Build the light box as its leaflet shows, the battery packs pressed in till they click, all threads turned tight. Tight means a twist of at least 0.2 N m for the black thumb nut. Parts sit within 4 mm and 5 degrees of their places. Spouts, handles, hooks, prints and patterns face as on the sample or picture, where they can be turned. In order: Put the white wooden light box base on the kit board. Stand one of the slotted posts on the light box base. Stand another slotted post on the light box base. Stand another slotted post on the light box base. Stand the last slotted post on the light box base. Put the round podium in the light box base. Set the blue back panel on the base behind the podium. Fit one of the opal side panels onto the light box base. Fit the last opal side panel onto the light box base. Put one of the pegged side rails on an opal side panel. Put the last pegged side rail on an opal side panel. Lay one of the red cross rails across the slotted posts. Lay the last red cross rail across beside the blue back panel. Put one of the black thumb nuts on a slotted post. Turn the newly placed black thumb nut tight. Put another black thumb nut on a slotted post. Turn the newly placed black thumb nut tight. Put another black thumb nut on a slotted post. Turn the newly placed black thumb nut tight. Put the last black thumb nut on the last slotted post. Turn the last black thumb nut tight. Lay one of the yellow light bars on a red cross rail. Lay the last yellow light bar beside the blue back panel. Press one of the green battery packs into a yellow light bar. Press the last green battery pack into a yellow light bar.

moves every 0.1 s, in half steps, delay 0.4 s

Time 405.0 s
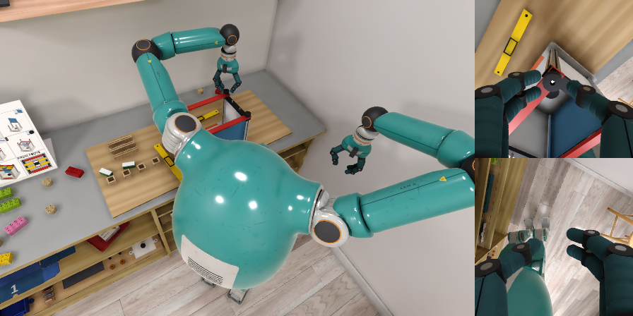C553 R610686383501600503585501447031t500475645i512523647m488523647e630599315 L505683479500600500597500476030t500524645i512477646m488477647e436633451

L499500502500380500500
L498500501500382500500
L498498501500382500500
L498500499500380500500
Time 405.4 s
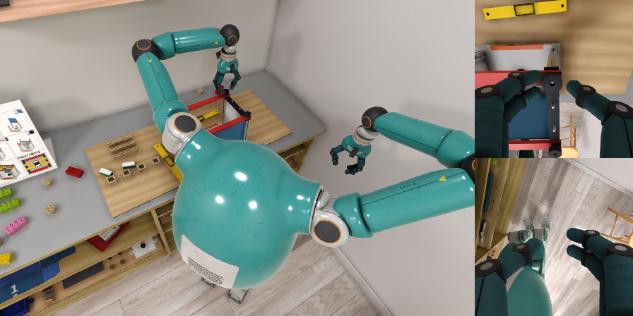C553 R610686383501600502585500447031t500475645i512523647m488523647e630599316 L505683480500600500587500550030t500524645i512477646m488477647e436632451

L498500499500380500500e499490496
L498502499498382499500
L498504499498382499500
L499512498498380501500
